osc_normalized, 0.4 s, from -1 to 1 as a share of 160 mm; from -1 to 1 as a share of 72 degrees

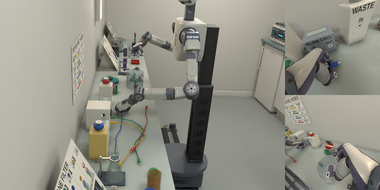R 381 -261 248, -12 70 -71, 98 17 0, 21, tips 17 22 106, 17 72 108, 6 43 74, -10 40 66, -22 39 60. L 494 286 1, -1 -40 -91, -100 0 1, 1, tips 18 -35 105, 19 -57 107, 7 -44 67, -10 -40 59, -21 -41 54. Base. Camera 508 2150 870, -7 -93 -37, -100 6 6

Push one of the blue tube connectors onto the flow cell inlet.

[0.000, 0.000, 0.000, 0.000, 0.000, 0.000, 0.56, 0.000, 0.000, 0.000, 0.000, 0.000, 0.000, 0.000, 0.000, 0.000, 0.000, 0.000, 0.000, 0.000, 0.000, 0.000, -0.011, 0.012, 0.109, -0.002, 0.047, 0.298, 1.00, -0.011, 0.066, 0.057, -0.016, -0.049, 0.054, 0.000, 0.000, -0.018, -0.003, -0.006, -0.015, -0.002, -0.006, -0.014, 0.000, 0.000, 0.000]
